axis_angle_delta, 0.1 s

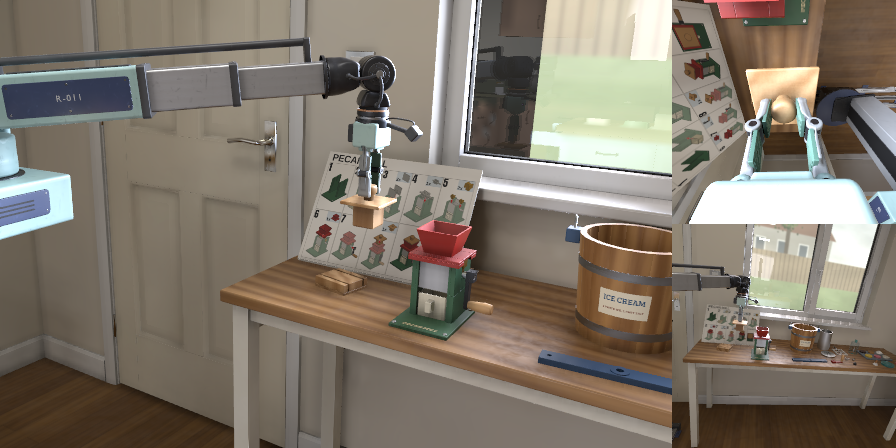R 472 -611 260, 0 0 -100, -100 7 0, 30. Base. Camera -742 -1102 540, 87 41 -26, 43 -90 3

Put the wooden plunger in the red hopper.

position: 1.3 -6.2 2.4; rotation: -0.02 0.00 -1.00 0.5; gripper: 2.0
base: 0.0 0.0 0.0
